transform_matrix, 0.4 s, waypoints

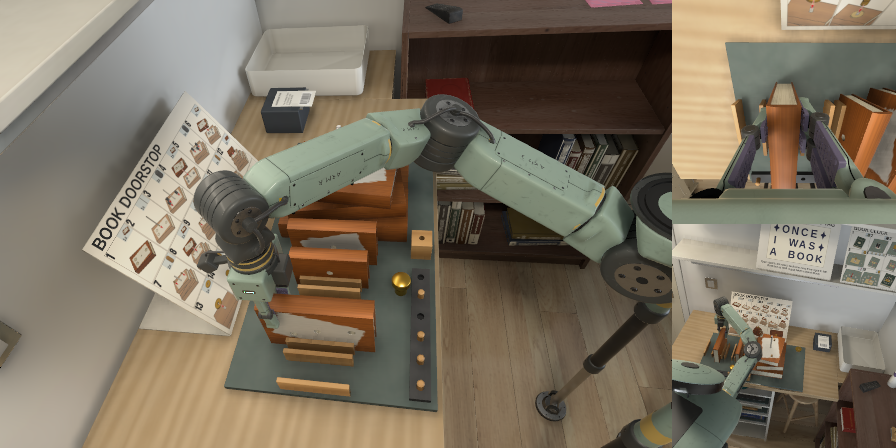R 723 306 978, 0 0 -100, 35 -94 0, 32. Base. Camera 424 522 1570, 37 -53 -76, -88 -47 -10
matrix: 0.936 0.351 0.001 0.723 0.351 -0.936 0.004 0.306 0.002 -0.004 -1.000 0.978; gripper: 0.032
base: 0.000 0.000 0.000

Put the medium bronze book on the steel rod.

matrix: 0.836 0.356 0.417 0.663 0.319 -0.935 0.159 0.283 0.446 0.000 -0.895 1.041; gripper: 0.000
